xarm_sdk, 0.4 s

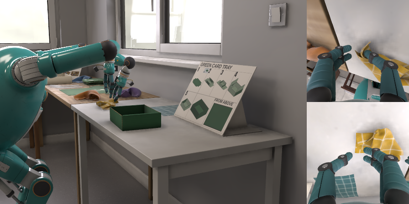R 503 24 105, -1 0 -100, 0 100 0, 25, tips 0 -22 144, 12 21 146, -12 21 146. L 573 206 33, -33 29 -90, 0 -95 -31, 30, tips 0 24 146, 12 -23 147, -12 -23 147. Base. Camera 26 -1835 365, 36 92 -17, 93 -37 -1
right.set_servo_cartesian([502.6, 23.7, 105.3, 179.9, -0.3, -179.7])
right.set_gripper_position(172)
right.move_thumb(0.0, -21.6, 144.4)
right.move_index(11.5, 21.3, 145.8)
right.move_middle(-11.5, 20.7, 145.9)
left.set_servo_cartesian([573.0, 206.1, 32.8, -160.9, 18.5, 6.2])
left.set_gripper_position(203)
left.move_thumb(0.0, 24.3, 145.6)
left.move_index(11.5, -23.1, 146.8)
left.move_middle(-11.5, -22.8, 146.6)
base.move(0.0, 0.0, 0.0)

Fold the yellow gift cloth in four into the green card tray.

right.set_servo_cartesian([511.2, 27.6, 89.5, 180.0, -0.4, -180.0])
right.set_gripper_position(224)
right.move_thumb(0.0, -25.9, 145.8)
right.move_index(11.5, 24.3, 147.3)
right.move_middle(-11.5, 24.9, 146.5)
left.set_servo_cartesian([581.3, 202.0, 56.9, -161.9, 17.8, 5.5])
left.set_gripper_position(231)
left.move_thumb(0.0, 26.7, 145.4)
left.move_index(11.5, -25.0, 146.4)
left.move_middle(-11.5, -25.5, 146.8)
base.move(0.0, -0.1, 0.0)
